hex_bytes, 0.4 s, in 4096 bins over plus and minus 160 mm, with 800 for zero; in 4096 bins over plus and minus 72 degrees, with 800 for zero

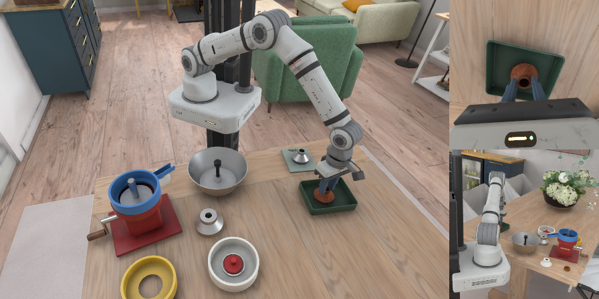R 341 703 609, 0 100 0, -90 0 -43, 30. Base. Camera 756, 0 66 75, 100 0 0

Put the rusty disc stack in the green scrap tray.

8048008048067F2800987800800800
